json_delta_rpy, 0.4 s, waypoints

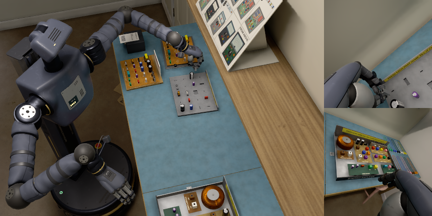R 544 -277 224, 0 0 -100, 100 0 0, 96, tips 15 -12 123, 21 106 124, 4 106 125, -13 107 122, -28 104 102. L 445 577 100, 3 2 -100, -80 -59 -4, 4, tips 15 -37 124, 23 -55 126, 6 -56 125, -10 -42 56, -22 -42 51. Base. Camera 1069 -729 1486, -35 53 -77, 87 50 -6

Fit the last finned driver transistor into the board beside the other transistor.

{"right": {"position": {"x": -0.1, "y": -0.2, "z": 0.0}}, "left": {"position": {"x": -83.0, "y": 124.3, "z": -7.0}, "rotation": {"roll": 0.5, "pitch": 0.3, "yaw": 0.5}, "grip": 0.00, "thumb": {"thumb_x": 2.4, "thumb_y": -22.6, "thumb_z": -9.5}, "index": {"index_x": -2.6, "index_y": 12.8, "index_z": -5.1}, "middle": {"middle_x": -0.2, "middle_y": 9.0, "middle_z": -4.6}, "ring": {"ring_x": -0.2, "ring_y": -0.2, "ring_z": -0.1}, "little": {"little_x": 0.8, "little_y": 0.8, "little_z": 0.3}}}
